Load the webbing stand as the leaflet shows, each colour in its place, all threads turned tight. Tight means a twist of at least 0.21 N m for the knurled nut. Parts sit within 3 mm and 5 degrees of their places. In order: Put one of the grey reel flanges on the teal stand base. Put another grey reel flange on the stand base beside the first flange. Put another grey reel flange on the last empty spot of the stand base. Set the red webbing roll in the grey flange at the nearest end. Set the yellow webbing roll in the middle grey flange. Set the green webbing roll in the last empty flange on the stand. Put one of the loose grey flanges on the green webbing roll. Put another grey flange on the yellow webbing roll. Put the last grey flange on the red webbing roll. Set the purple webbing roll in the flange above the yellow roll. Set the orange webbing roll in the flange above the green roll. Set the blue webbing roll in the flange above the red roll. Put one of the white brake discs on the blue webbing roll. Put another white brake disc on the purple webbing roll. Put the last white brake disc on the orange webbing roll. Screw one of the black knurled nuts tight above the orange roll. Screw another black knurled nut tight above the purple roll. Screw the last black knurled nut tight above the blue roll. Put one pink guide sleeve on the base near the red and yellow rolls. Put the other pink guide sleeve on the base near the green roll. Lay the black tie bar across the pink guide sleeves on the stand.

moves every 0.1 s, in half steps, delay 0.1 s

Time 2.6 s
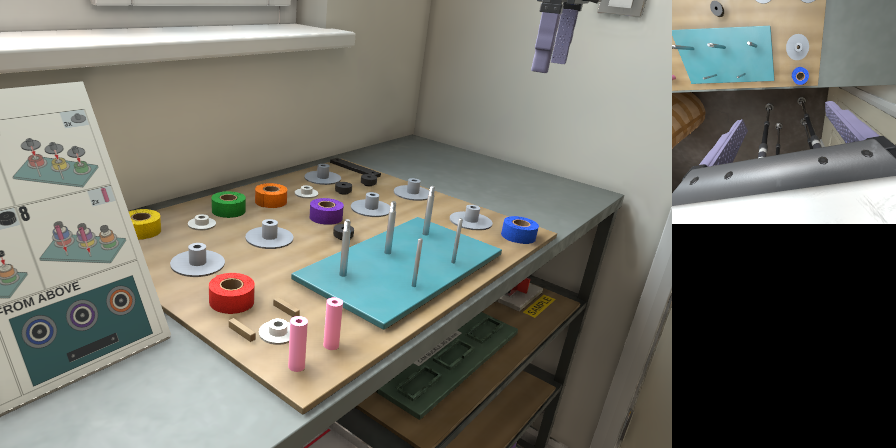C524 R578527453500600500552500585110e658500478

hold
B501502499
B503507495
B505515491
B508522487
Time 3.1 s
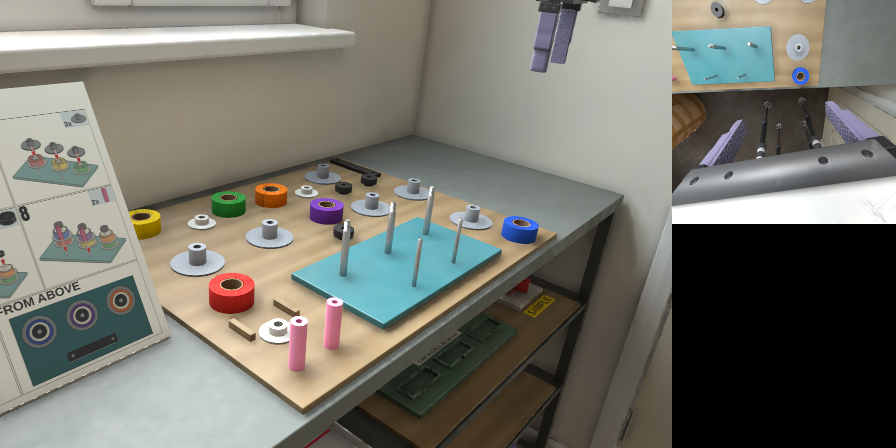C524 R577527453500600500553500585110e658500478

B511528483
B513532480
B514536478
B515538476
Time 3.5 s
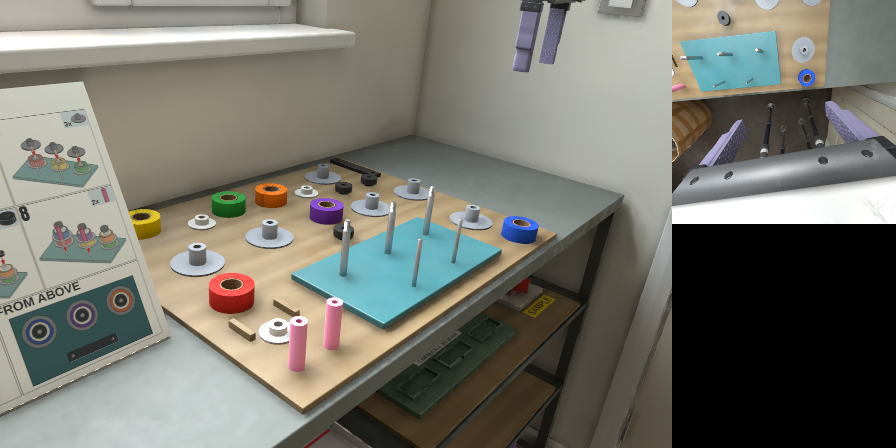C524 R571527451500600500557500582110e653500472

B515539476
B515538476
B514536478
B513532480
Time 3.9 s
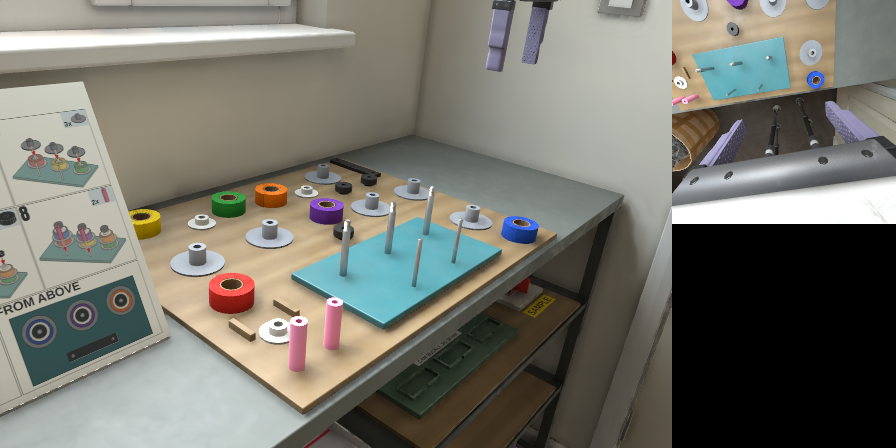C524 R562527448500600500563500578110e646500463

B511528483
B508522486
B506516490
B503508494
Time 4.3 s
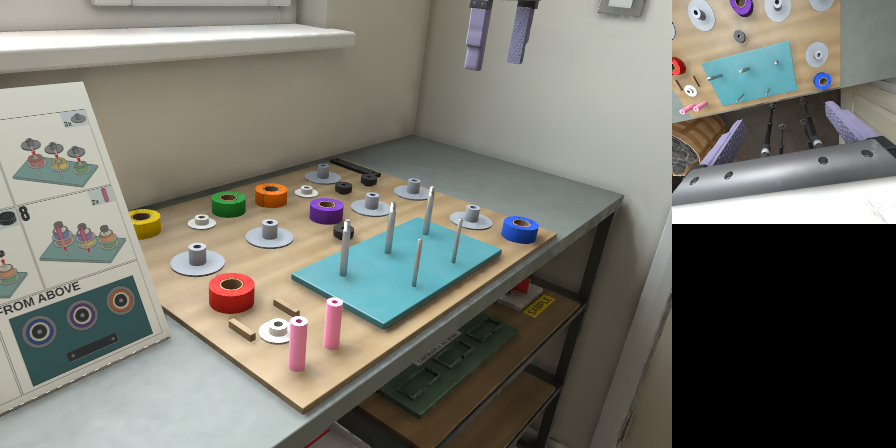C524 R556527447500600500567500574110e641500457

hold
hold
hold
hold
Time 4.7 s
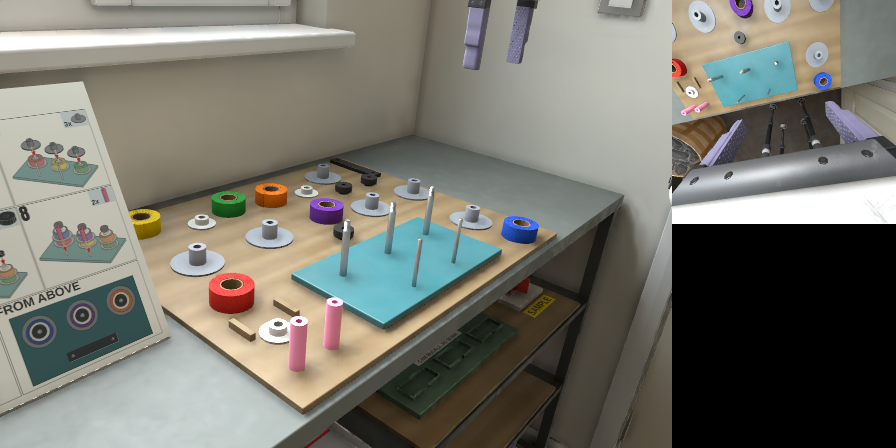C524 R556526447500600500567500574110e640500456

hold
hold
R505520512500500500460
R509542525500500500460
R514566539500500500460
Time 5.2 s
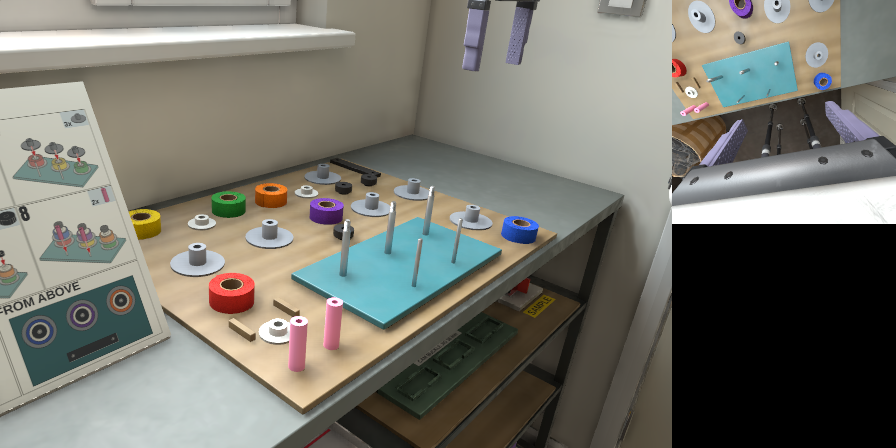C524 R557528448500600500567500574110e641501456

R517582550500500500460e531548505
R520592553500500500460e540526489
R520594553500500500468e538526488
R520594553e529542497
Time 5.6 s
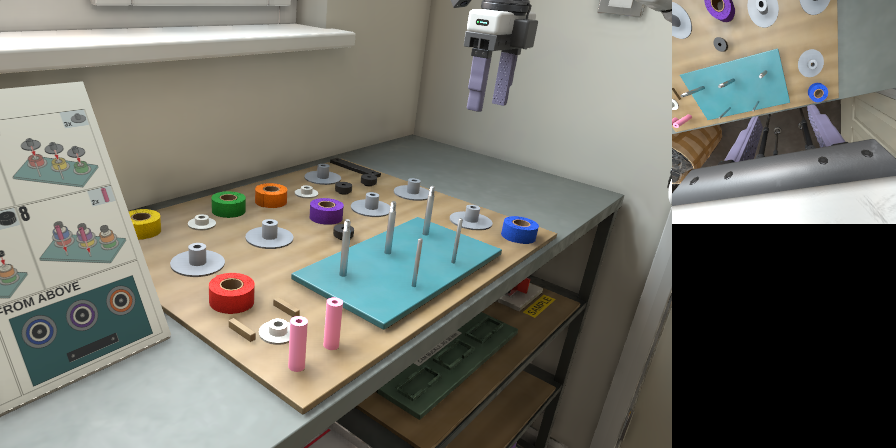C524 R560545458500600500567500574057e647510457

R520596553e524552501
R519596550e521554502
R518594548e517552502
R516594547
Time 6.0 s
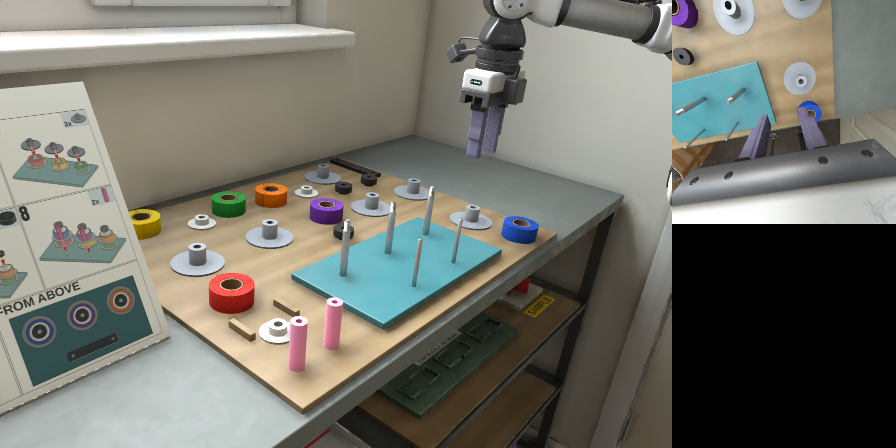C524 R564567469500600499567500574040e653520457

R514590541
R510572528
R506548514
R502526505
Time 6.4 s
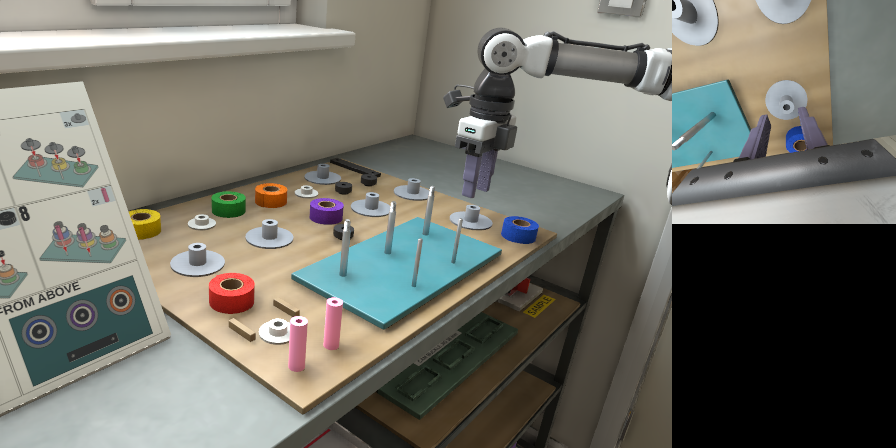C524 R567586478500600499567500574040e655531457

R501510503
hold
hold
hold
hold
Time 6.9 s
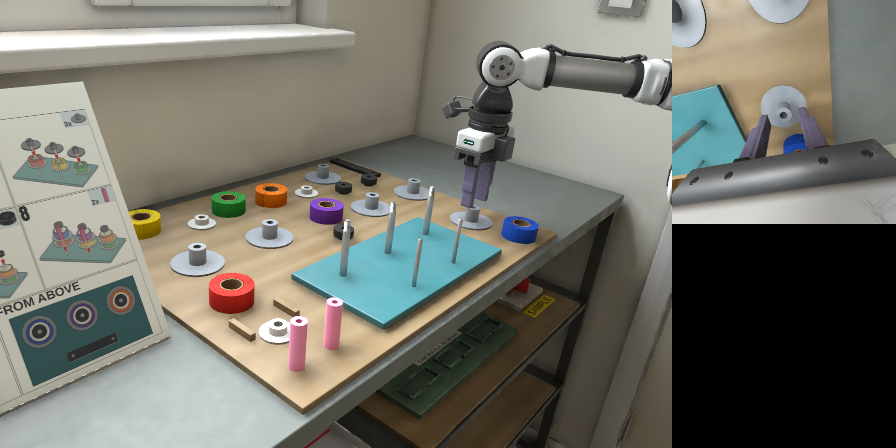C524 R568589479500600500567500574040e655533457

hold
R501508498e501494498
R499516497500502500500
R499526497
R500532500500500500473
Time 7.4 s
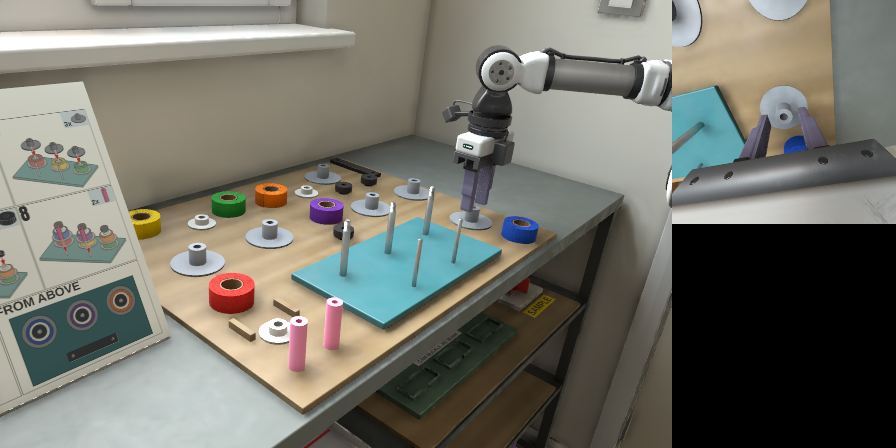C524 R568591479500600500568500573040e655533457

R500524500
R500512500
hold
hold
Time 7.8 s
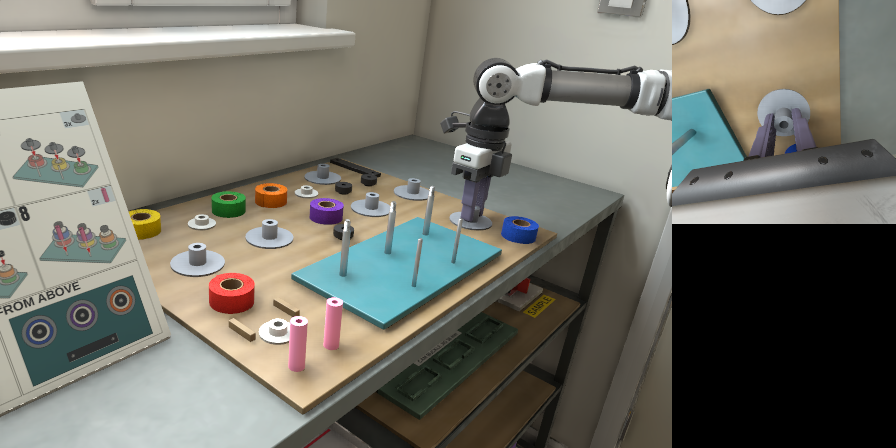C524 R568596479500600500568500573023e655536457

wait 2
R499484497
R496464495
R485442485
R471432473e478460511
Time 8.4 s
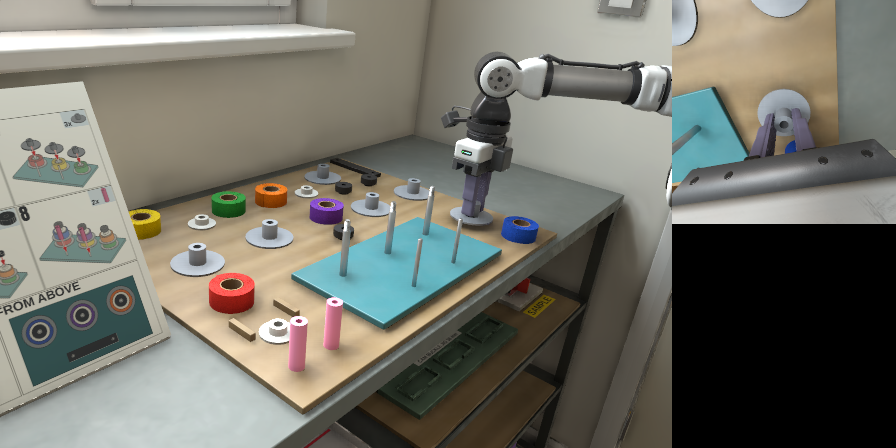C524 R567592478500600500568500573023e655534457

R460430461e467456516
R452434454e458460519
R446442449e453464521
R443450445e446464521
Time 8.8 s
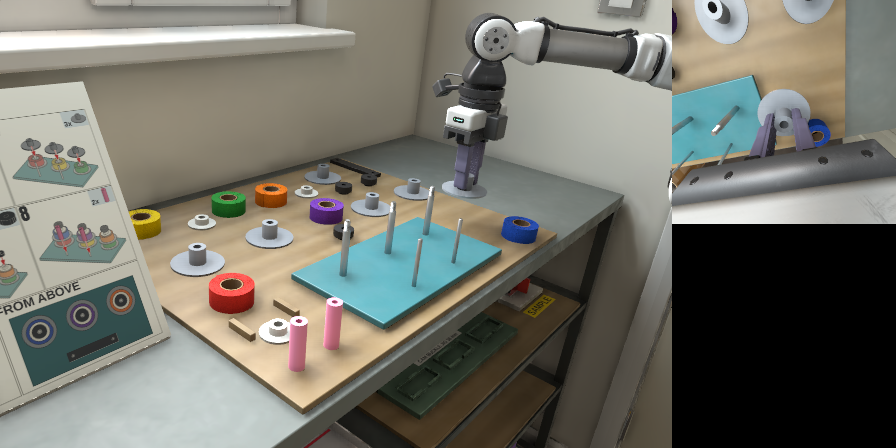C524 R561579472500600500568500573023e648525461

R443462445e441470521
R446474449e445476519
R460496463
R479512480
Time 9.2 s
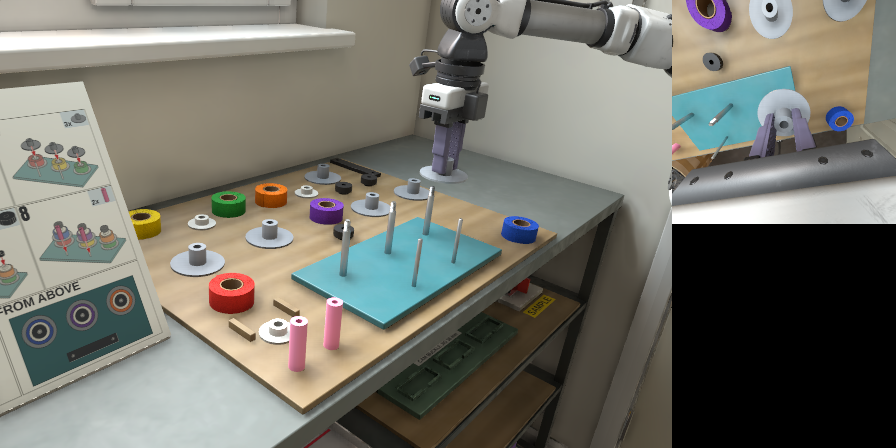C524 R547568459500600500568500573023e636518465

R491514491
hold
R500502500
hold
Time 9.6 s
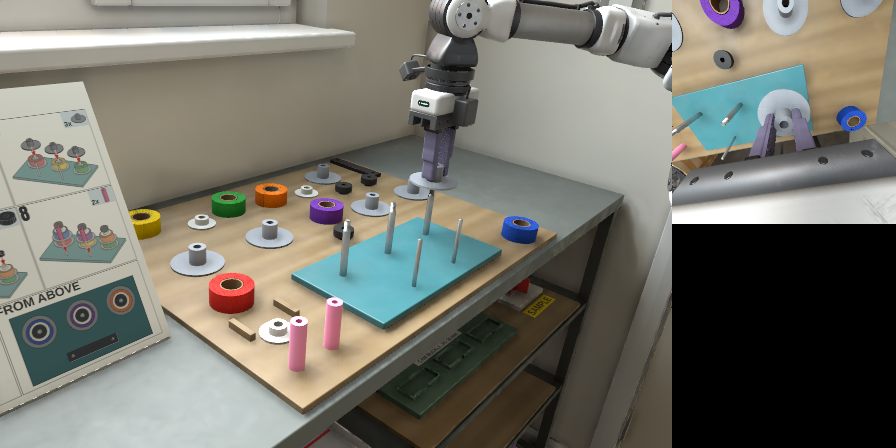C524 R544570456500600500568500573023e633519466

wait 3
R502506501
R501512503
R499518502
R498522499
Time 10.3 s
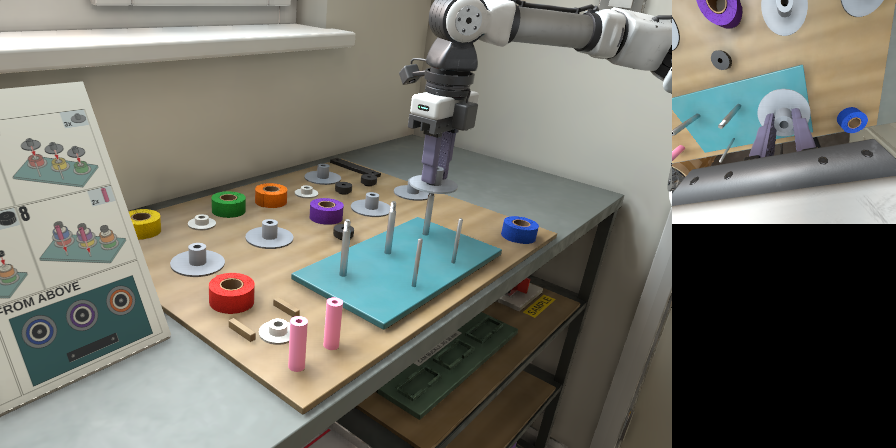C524 R544572456500600500568500573023e633520466

R501524498
R501522498
R500514500
hold
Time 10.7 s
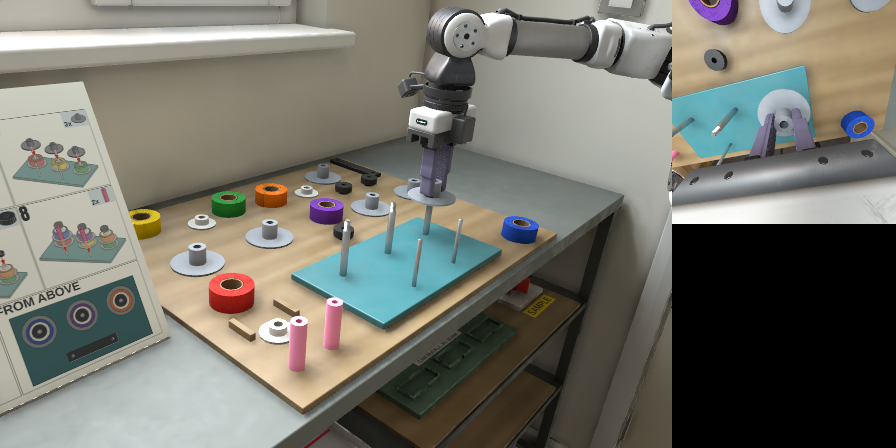C524 R544577456500600500568500573023e633522467

hold
hold
R500512500
R500526500e502506501
R500538500
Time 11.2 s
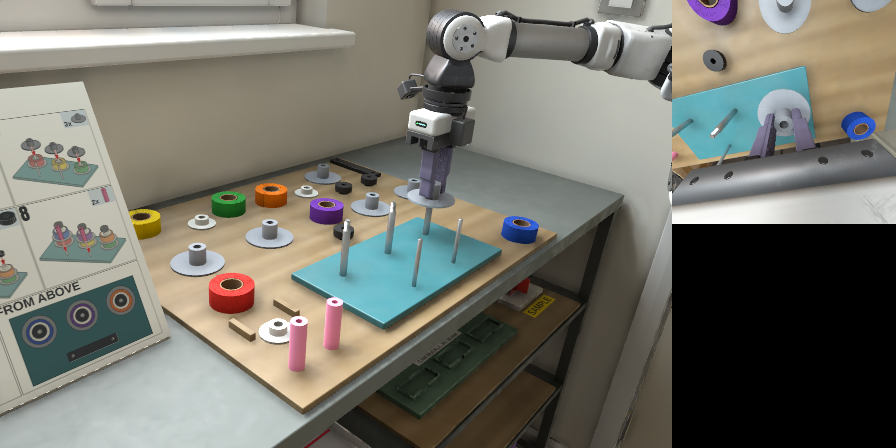C524 R544578456500600500568500573023e633523467

R500546500
R500552500
R500550500
R501532498
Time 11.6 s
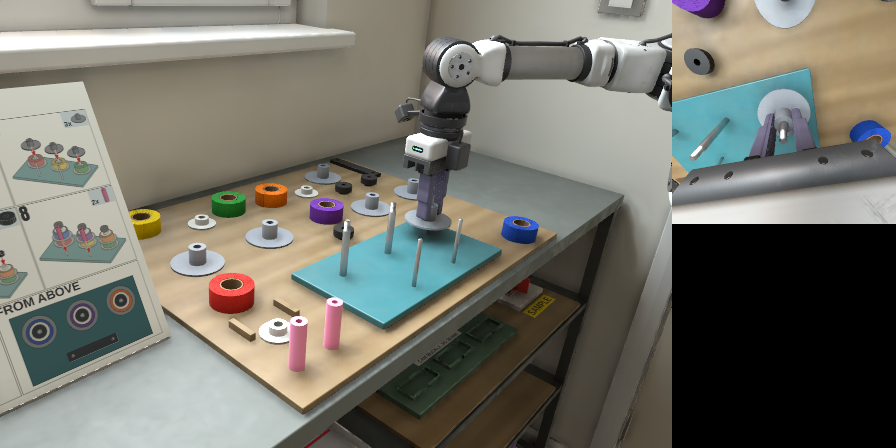C524 R544588456500600500568500573023e633528468

R500514500500500500517
R500504500
R500502500
hold
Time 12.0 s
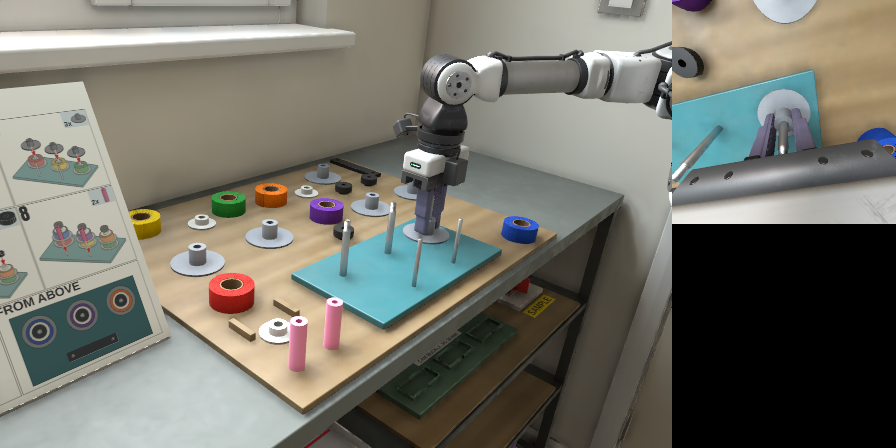C524 R544593456500600500568500573028e633530468

hold
hold
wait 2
R496480503e498482499
R492460511
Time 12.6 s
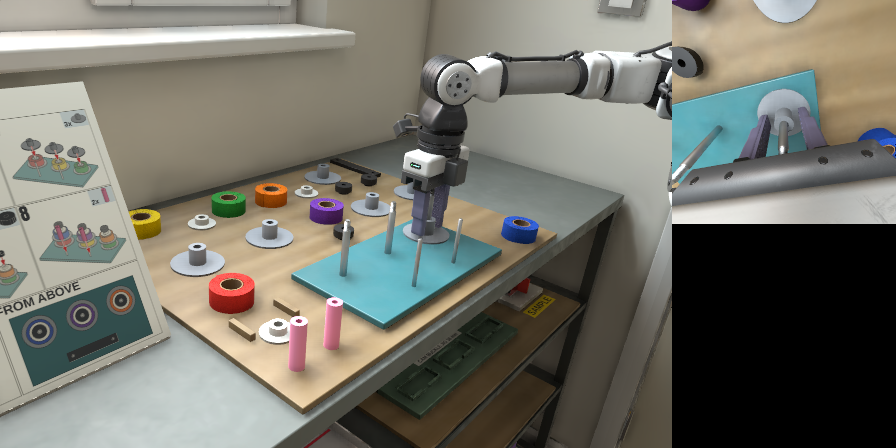C524 R544592456500600500568500573040e633530468

R476454537
R457460565
R445474584e451488512
R443490587
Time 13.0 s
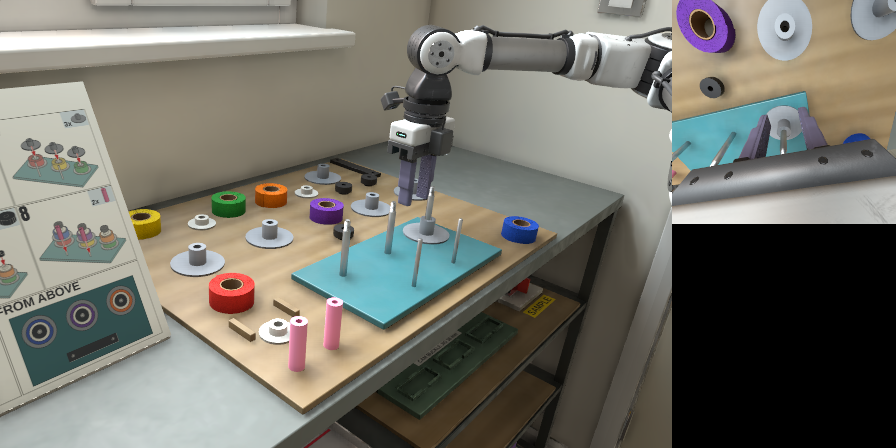C524 R537583466500600499568500573040e628526469

R444504586
R447518579
R464530556
R482532529e485512503
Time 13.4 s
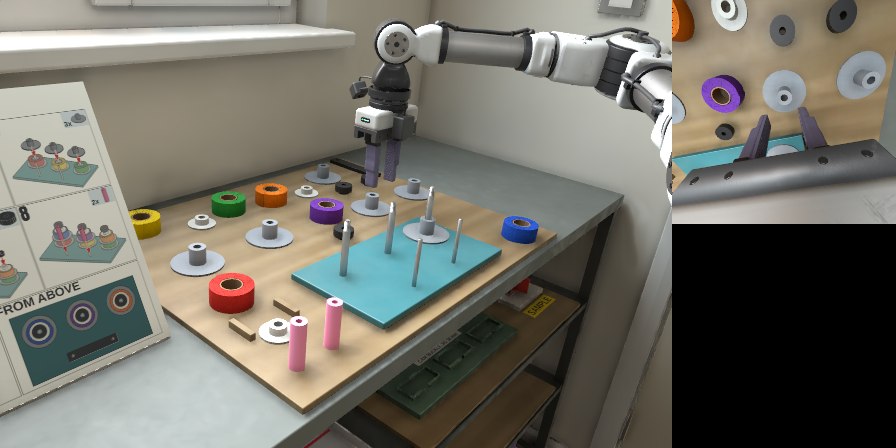C524 R525585484500600499568500573040e616528472

R494522511
R498510504
R500504500502500501500
hold
